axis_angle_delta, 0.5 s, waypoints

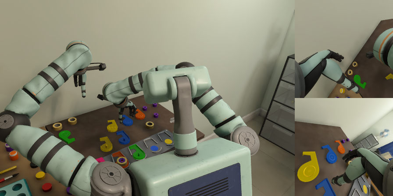R 579 10 72, 0 0 -100, 47 -88 0, 60, tips 12 3 105, 18 76 105, 3 76 105. L 576 205 253, 0 0 -100, -100 0 0, 81, tips 13 10 103, 18 -89 104, 3 -90 105. Base. Camera -262 341 689, 78 -40 -49, -43 -90 6

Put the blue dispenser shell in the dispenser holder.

right position: -1.4 0.7 0.0; rotation: 0.01 0.00 1.00 33.0; gripper: 6.0; thumb: 0.0 0.0 0.0; index: 0.0 0.0 0.0; middle: 0.0 0.0 0.0
left position: 0.0 0.0 0.0; rotation: 0.13 -0.99 0.06 0.1
